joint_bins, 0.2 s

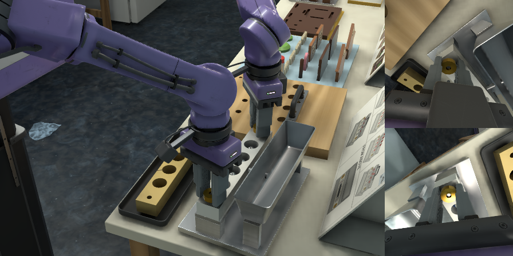R joints 114 -9 42 71 119 66 135, 527 40 104, 0 0 -100, -99 15 0, 26. L joints 126 41 31 102 96 64 -110, 503 267 104, 0 1 -100, 74 -68 -1, 26. Torso joints 817. Base. Camera 901 -550 724, -47 68 -57, 83 55 -3

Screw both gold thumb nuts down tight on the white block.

128 128 128 128 128 128 128 1 128 129 128 128 128 128 127 0 128 128 128 128
